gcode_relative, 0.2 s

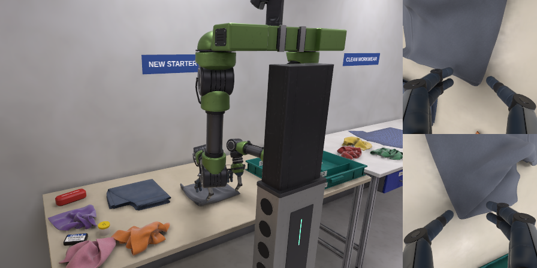R 411 -136 69, 28 0 -96, 96 -11 27, 59, tips 0 -39 146, 12 37 147, -12 38 146. L 400 73 71, 28 0 -96, -95 -11 -28, 59, tips 0 39 146, 12 -38 147, -12 -37 147. Base. Camera -805 817 815, 82 -50 -28, -52 -86 0

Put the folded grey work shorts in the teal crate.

T1 G91 G1 X-2.9 Y0.3 Z-2.4 A-0.5 B0.5 C2.6 S60.1
T2 G91 G1 X-4.0 Y-0.4 Z-2.7 A0.6 B0.7 C-2.3 S60.1
